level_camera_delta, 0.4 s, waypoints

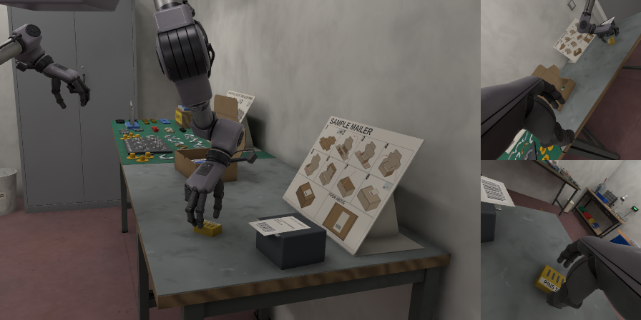R -71 379 993, -1 100 0, -55 0 -84, 58, tips 15 10 124, 24 84 126, 5 83 125, -11 40 66, -27 38 60. L -551 150 1413, 18 97 17, -98 18 3, 52, tips 15 -13 124, 24 -80 126, 5 -81 125, -11 -40 67, -27 -37 59. Base. Camera 420, 1 23 97, 100 -3 0

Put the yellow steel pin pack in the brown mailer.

R500521500500500500499t500499500i500500500m500500500r500500500l500500500 L500500500500500500499t500500500i500500500r500500500l500499500 B500500500
